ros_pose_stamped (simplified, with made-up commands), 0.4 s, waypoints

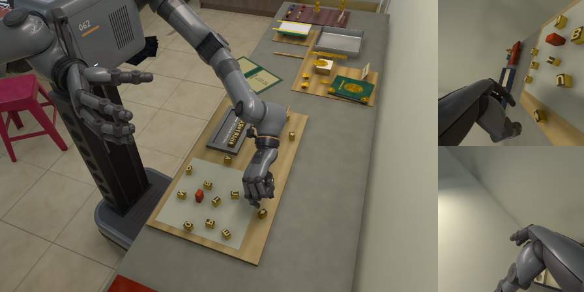R 514 -279 522, 89 43 -12, 44 -90 4, 96, tips 17 -13 122, 29 106 123, 6 107 125, -18 107 121. L 669 -82 100, 51 -23 -83, 18 97 -16, 19, tips 17 -21 123, 26 -70 125, 6 -44 75, -13 -40 66. Camera 864 -556 849, -39 56 -73, 85 53 -5
right_pose: {position: {x: 0.5144, y: -0.2790, z: 0.5220}, orientation: {x: -0.728, y: -0.180, z: -0.648, w: 0.135}}
right_gripper: {position: 0.0960}
right_thumb: {thumb_x: 0.0168, thumb_y: -0.0127, thumb_z: 0.1219}
right_index: {index_x: 0.0291, index_y: 0.1060, index_z: 0.1235}
right_middle: {middle_x: 0.0056, middle_y: 0.1070, middle_z: 0.1246}
right_ring: {ring_x: -0.0180, ring_y: 0.1068, ring_z: 0.1211}
left_pose: {position: {x: 0.6689, y: -0.0822, z: 0.1001}, orientation: {x: 0.067, y: 0.954, z: -0.102, w: 0.272}}
left_gripper: {position: 0.0194}
left_thumb: {thumb_x: 0.0169, thumb_y: -0.0211, thumb_z: 0.1233}
left_index: {index_x: 0.0257, index_y: -0.0703, index_z: 0.1246}
left_middle: {middle_x: 0.0056, middle_y: -0.0439, middle_z: 0.0750}
left_ring: {ring_x: -0.0131, ring_y: -0.0404, ring_z: 0.0664}

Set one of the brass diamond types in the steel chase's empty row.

right_pose: {position: {x: 0.5154, y: -0.2778, z: 0.5212}, orientation: {x: -0.729, y: -0.176, z: -0.649, w: 0.131}}
left_pose: {position: {x: 0.6690, y: -0.0819, z: 0.0681}, orientation: {x: 0.060, y: 0.955, z: -0.099, w: 0.274}}
left_thumb: {thumb_x: 0.0170, thumb_y: -0.0212, thumb_z: 0.1233}
left_index: {index_x: 0.0254, index_y: -0.0705, index_z: 0.1247}
left_middle: {middle_x: 0.0056, middle_y: -0.0438, middle_z: 0.0754}
left_ring: {ring_x: -0.0131, ring_y: -0.0404, ring_z: 0.0656}
